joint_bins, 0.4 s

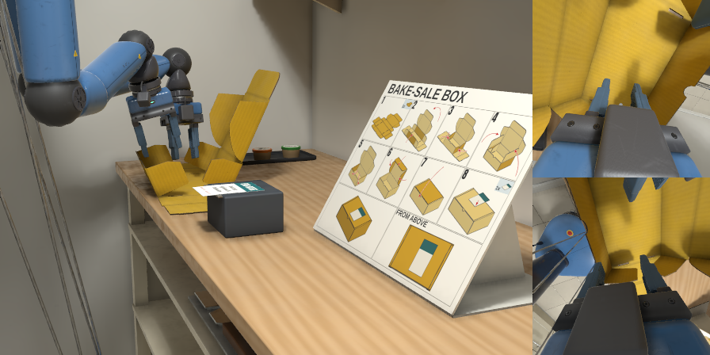R joints -49 -5 116 -8 -99 -33, 337 40 968, 24 8 -97, 96 -17 22, 65. L joints -4 -1 105 13 -103 -81, 425 143 928, 0 -23 -97, -100 -5 1, 40. Torso joints 805. Base. Camera -78 -1403 1196, 41 89 -20, 91 -42 -1

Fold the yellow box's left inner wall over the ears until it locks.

108 134 123 121 104 147 176 150 130 145 130 114 168 0 128 128 128 128
